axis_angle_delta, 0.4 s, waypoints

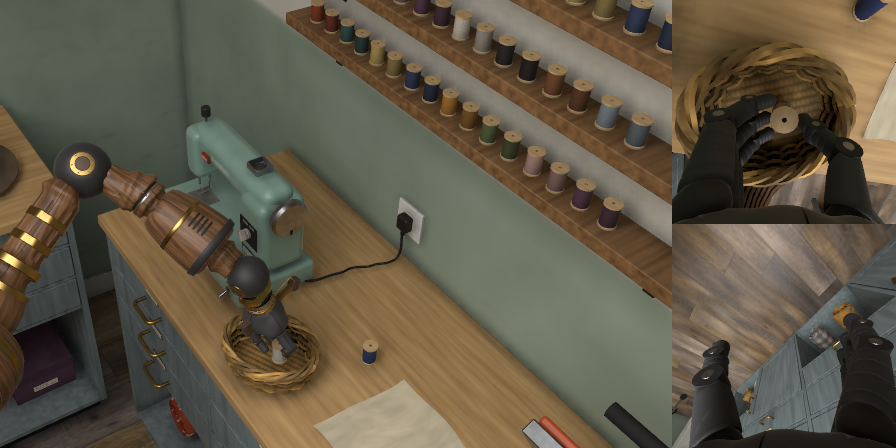R 699 -236 844, 0 0 -100, 0 100 0, 126, tips 0 -75 145, 23 74 147, 0 74 147, -23 74 147. L 526 544 950, 19 21 -96, 80 -60 3, 27, tips 0 23 145, 23 -18 146, 0 -21 147, -23 -18 146. Camera 765 -542 2202, -10 76 -64, 98 17 5

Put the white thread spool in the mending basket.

right position: -0.1 -0.2 0.0
left position: 0.0 -0.1 -2.0; rotation: 0.01 -1.00 0.01 0.2; gripper: 1.2; thumb: 0.0 -0.2 0.0; index: 0.0 0.1 0.1; middle: 0.0 0.4 -0.1; ring: 0.0 0.1 0.1
